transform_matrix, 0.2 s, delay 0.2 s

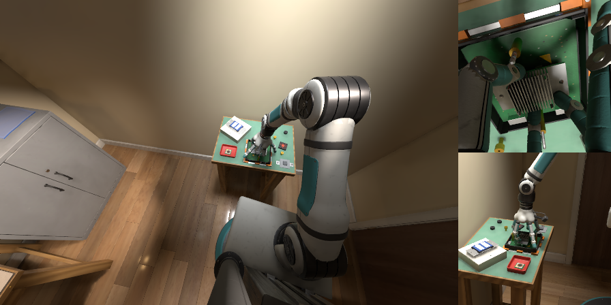R 528 190 41, 0 6 -100, 86 50 3, 49, tips 0 -32 147, 98 -32 141, 18 26 146, -20 27 147, -95 -31 142. Camera 7 209 834, 48 16 -86, 31 -95 0
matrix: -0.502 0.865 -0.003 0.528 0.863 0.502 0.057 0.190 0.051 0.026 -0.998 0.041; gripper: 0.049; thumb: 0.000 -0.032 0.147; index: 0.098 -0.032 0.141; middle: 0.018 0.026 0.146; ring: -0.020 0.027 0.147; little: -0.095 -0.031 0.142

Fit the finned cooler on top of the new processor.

matrix: -0.502 0.865 -0.003 0.528 0.863 0.502 0.057 0.191 0.051 0.026 -0.998 0.036; gripper: 0.034; thumb: 0.000 -0.029 0.146; index: 0.100 -0.032 0.140; middle: 0.017 0.025 0.146; ring: -0.018 0.024 0.146; little: -0.094 -0.031 0.143
